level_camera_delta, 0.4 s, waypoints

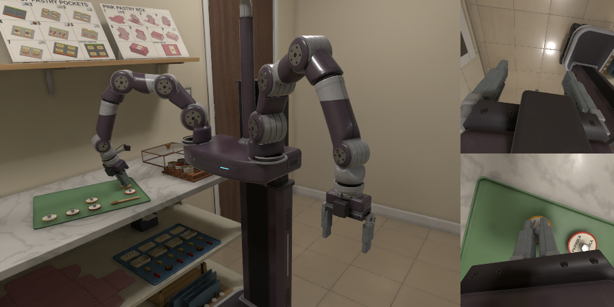R -493 510 1391, 22 90 37, 86 -1 -51, 12. L 271 444 736, 0 100 0, -71 0 71, 94. Base. Camera 542, -1 27 96, 100 4 0

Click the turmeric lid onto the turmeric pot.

R501481502500500500488 L500500500500500500500 B500500500
